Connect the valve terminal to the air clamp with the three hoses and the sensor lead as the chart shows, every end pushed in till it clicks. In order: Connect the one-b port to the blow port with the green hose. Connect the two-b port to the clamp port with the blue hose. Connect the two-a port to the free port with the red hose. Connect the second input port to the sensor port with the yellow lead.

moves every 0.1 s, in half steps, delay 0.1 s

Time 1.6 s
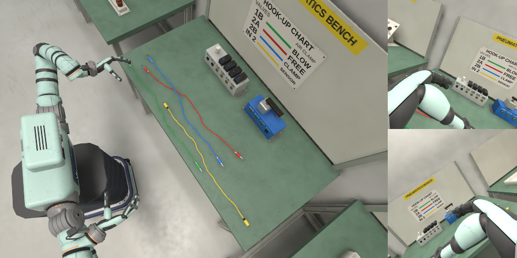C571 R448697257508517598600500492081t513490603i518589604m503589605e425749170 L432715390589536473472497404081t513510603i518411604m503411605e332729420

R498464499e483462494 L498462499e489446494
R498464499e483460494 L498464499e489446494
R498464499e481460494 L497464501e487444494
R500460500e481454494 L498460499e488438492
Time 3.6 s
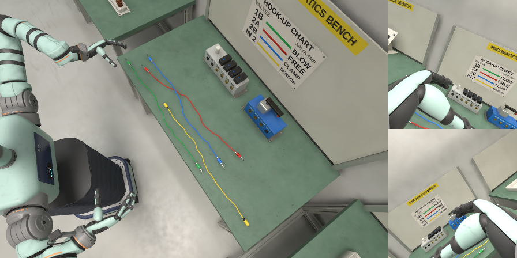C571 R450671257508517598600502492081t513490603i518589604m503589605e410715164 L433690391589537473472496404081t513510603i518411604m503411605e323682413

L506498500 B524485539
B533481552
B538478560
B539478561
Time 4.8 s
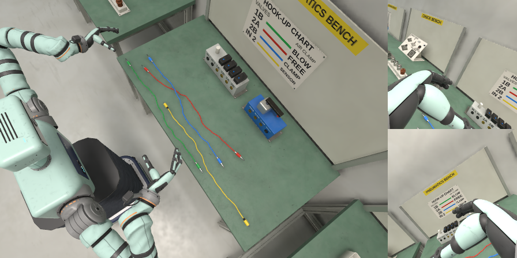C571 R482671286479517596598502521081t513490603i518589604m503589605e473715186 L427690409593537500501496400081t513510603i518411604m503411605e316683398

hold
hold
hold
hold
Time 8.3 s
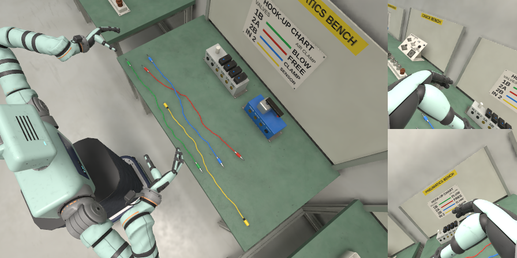C571 R484671286479517596598502521081t513490603i519589604m504589605e473715186 L428690409593537500501496400081t513510603i520411604m505411605e316682398

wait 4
L498500499497500501500
L498504499491502499500
L498508499482504498500
L501510498476504496500
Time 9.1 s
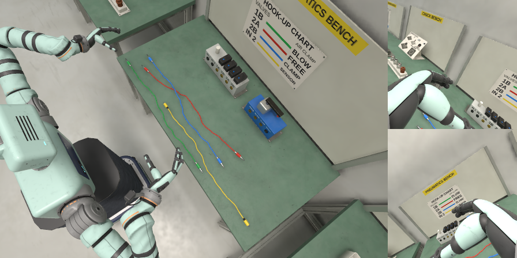C571 R484671286479517596598502521081t513490603i520589604m505589605e473715186 L429691409593537498501493400081t513510603i520411604m505411605e316683398

L501512498469506496500
L502514494461508493500
L503514492454510490500
L507510490449510487500
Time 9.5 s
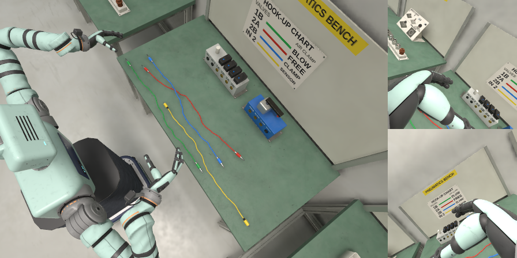C571 R484671286479517596598502521081t513490603i520589604m505589605e473715186 L429694408594531486496469405081t513510603i520411604m506411605e315686399

L507500490442510482500
L507490490434512477500e496540509
L507482493428512470500e499542509
L507470500424510465500e497542508
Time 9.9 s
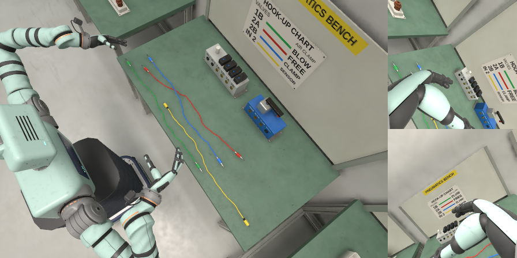C571 R484671286479517596598502521081t513490603i520589604m505589605e473715186 L432694406595507469481432429081t513510603i520411604m506411605e315694401

L504458512419508462500e502546508
L500450529413504458500e506556509
L493446549409500453500e509556508
L486450570406496450500e508558506
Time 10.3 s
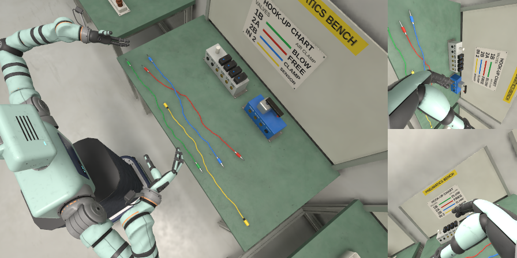C571 R483671286479517596598502521081t513490603i520589604m505589605e473715186 L433684409588460474455413481081t513510603i520411604m506411605e315704403

L480458593403492451500e509560504
L475478611399488453500e517560504
L471502628395484455500e516560501
L471534635393482458500e522562500
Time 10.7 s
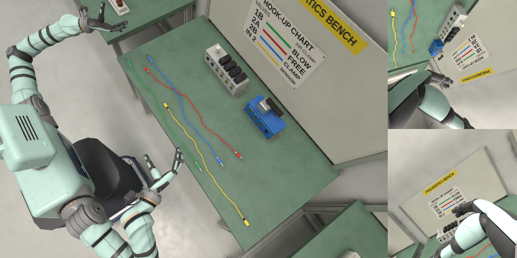C571 R483671286479517596598502521081t513490603i520589604m505589605e473715186 L428675431566429523426443535081t513510603i520411604m506411605e317716404

L474564635391480462500e523560499
L477594627389480468500e527558496
L483622607390484473500
L494644580391488479500e529552493
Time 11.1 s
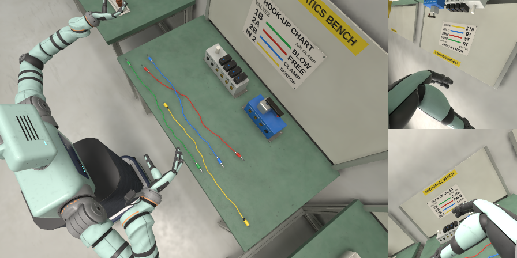C571 R483671286479517596598502521081t513490603i520589604m505589605e473715186 L422690463540459582411504546081t513510603i520411604m506411605e322729404

L506656552393494483500e533552491
L518658524395498487500e536550490
L526650498400498495500e536540493
L524632482410492504500e538526497
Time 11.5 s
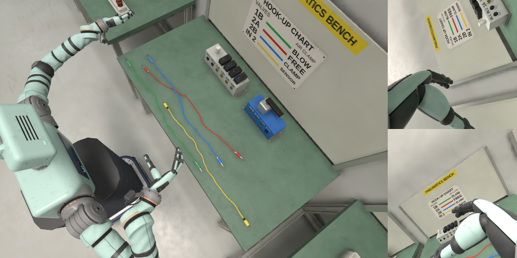C571 R483671286479517596598502521081t513490603i520589604m505589605e473715186 L423726476535528589413545519081t513510603i520411604m506411605e329740402

L516614477419484513500e540516501
L509598472428478516500e539510503
L504582469437476518500
L500568468445476516500
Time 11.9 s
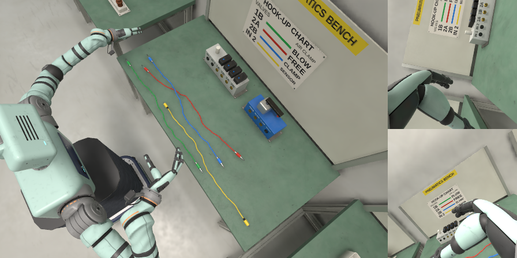C571 R483671286479517596598502521081t513490603i520589604m505589605e473715186 L427755471523578558410540481081t513510603i520411604m506411605e337745402

L497554469455476516500
L496544471464478517500
L495532475471482514500
L496522481479484510500e523506499
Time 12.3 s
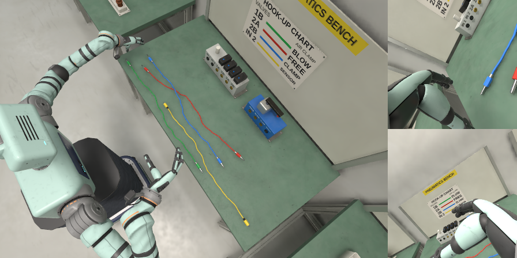C571 R483671286479517596598502521081t513490603i520589604m505589605e473715186 L426770463504596529413518454081t513510603i520411604m506411605e343746402

L497514483484488509500e521508497
L495508489491492506500
L496502495496496502500
hold
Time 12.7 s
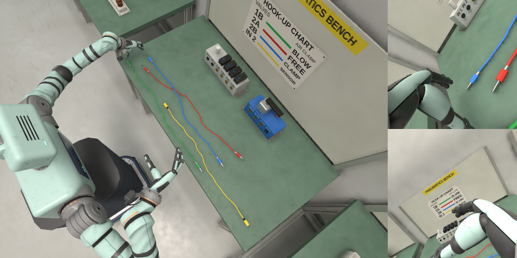C571 R484671286479517596598502521081t513490603i520589604m505589605e473715186 L425774460496599517417506444081t513510603i520411604m506411605e347747402

hold
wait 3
L498494499
hold
hold
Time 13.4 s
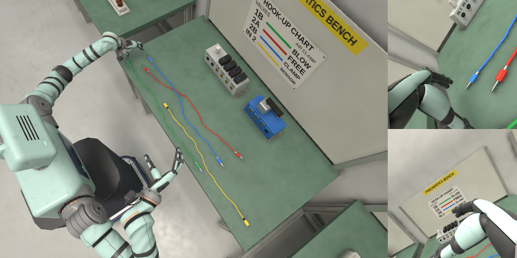C571 R484671286479517596598502521081t513490603i520589604m505589605e473715186 L425774460496599516417505444081t513510603i520411604m506411605e347747402

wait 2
R493496503504496505500
R488494511508490513500e503500502
R482492516513484523500e503500502
R475488522520476535500e505502506
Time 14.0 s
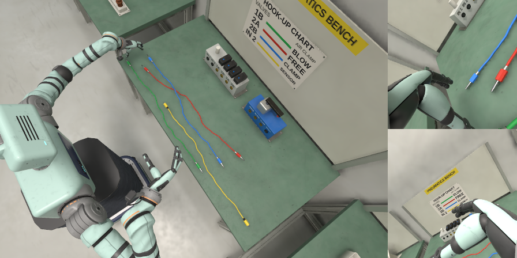C571 R482671288475513596597506525081t513490603i520589604m505589605e473715186 L425774460496599516417505444081t513510603i520411604m506411605e347747402

R470482526528470548500e505504506
R470474526533466561500e509506511
R474464524536462575500e513506513
R486456520540460590500e513504516
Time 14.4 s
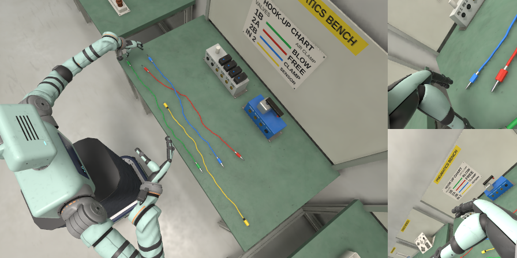C571 R476666293455482588582532548081t513490603i520589604m505589605e475716188 L425774460496599516417505444081t513510603i520411604m506411605e347747402

R504450515543458604500e513504516
R535452505546460614500e514512519
R581466495550468621500e513528521
R623492490553478625500 L499496497
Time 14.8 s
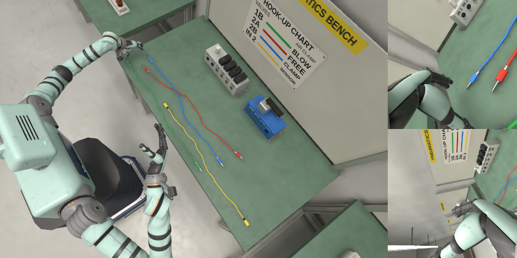C571 R478654296469426559525554580081t513490603i520589604m505589605e477716192 L425774460496599516417505444081t513510603i520411604m506411605e347747402

R655526489551488631500e510538524
R674572493547496636500e509536526
R678628498542506640500
R663678499534516642500
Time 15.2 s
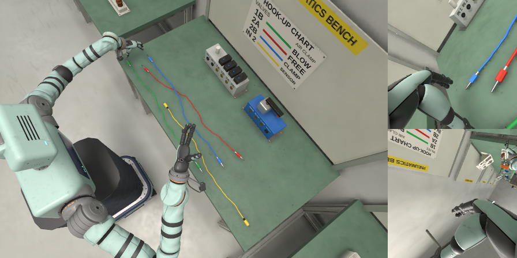C571 R513660294550417527476516596081t513490603i520589604m505589605e480725197 L425774459496599516417505444081t513510603i520411604m506411605e347747402

R633720501524524639500e505530525
R589750498513532634500e505528528
R541760494501536626500e505528528
R504730498509536618500e507534539
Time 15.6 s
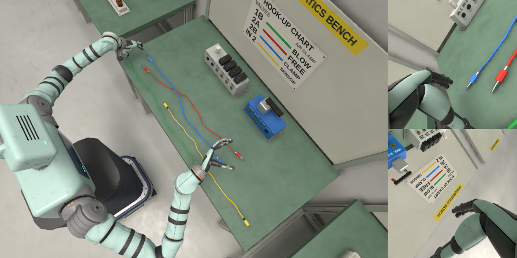C571 R545709293600499502498479598081t513490603i520589604m506589605e480733202 L425774460496599516417505444081t513510603i520411604m506411605e347747402

R485672514531540603500e509540557
R474624531541546589500e510542567
R467598538539546577500e509538569
R461582539533542566500e505532564
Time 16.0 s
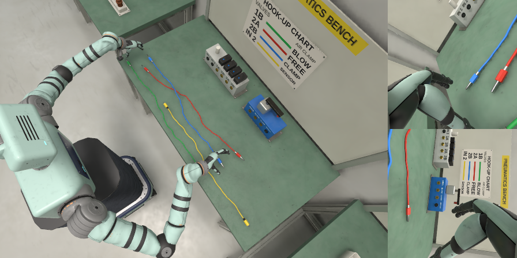C571 R542753296568572485544476586081t513490603i520589604m506589605e482742213 L425774459496599516417505444081t513510603i520411604m506411605e347747402

R460564538524538553500e501526556
R460550533517532543500e500520550
R466538525514526533500e499514540
R473526518509518526500e500510529
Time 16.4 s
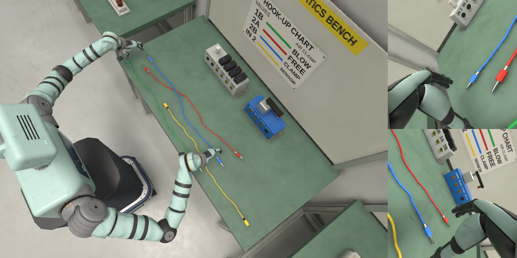C571 R533770304527595488575487565081t513490603i520589604m506589605e482748225 L425774460496599516417505444081t513510603i520411604m506411605e347747402

R482514512504512515500e500506522
R491504506503506507500
hold
hold
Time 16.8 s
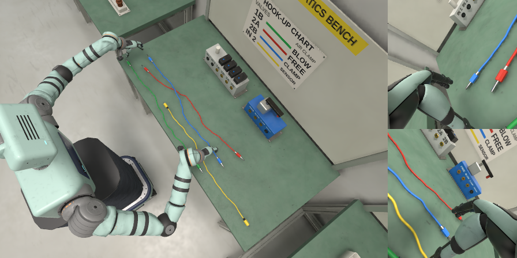C571 R528774308513599490583495556081t513490603i520589604m506589605e482750230 L425774460496599516417505444081t513510603i520411604m506411605e347747402

hold
R499498497
R496502495t500504501i500492501m500495500 L495500497t500496501i500508501m500505500
R488508492t500510501i500487501m500489500 L488508492t500490501i500513501m500511500
R480514486t500511501i500486501m500488500 L483514486t500489501i500514501m500512500
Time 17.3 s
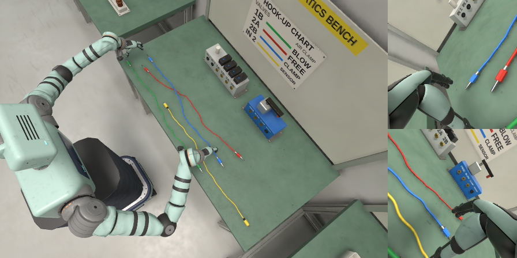C571 R528775308513599490583495556081t513490603i520587605m506589605e481750229 L425774459496599516417505444081t513510603i520413605m506411605e346747402

R476522481t500513500i500489500m500488500 L476520481t500487500i500511500m500512500
R476522481t500511500i500489500m500488500 L475522483t500489500i500511500m500512500
R480518484t500512500i500489500m500488500 L480520486t500488500i500511500m500512500
R486514488t500513500i500489500m500488500 L486514488499502502500t500487500i500511500m500512500
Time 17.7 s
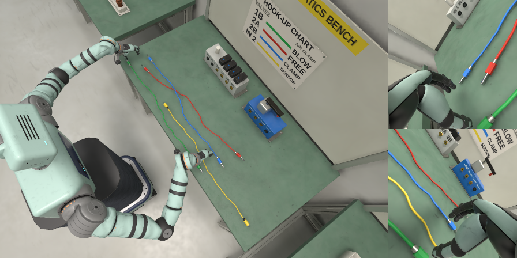C571 R523780305513599490582494556056t513504604i520571606m505574605e479753225 L421779456496599516417506444056t513496604i520429606m505426605e341750400

Rt500512500i500495500m500489500 Lt500488500i500505500m500511500
Rt500509500i500494500m500495500 L497498498500500500500t500491500i500506500m500505500
Rt500503500m500495500 L498496499t500497500m500505500
Rt500499500i500499500m500499500 Lt500501500i500501500m500501500
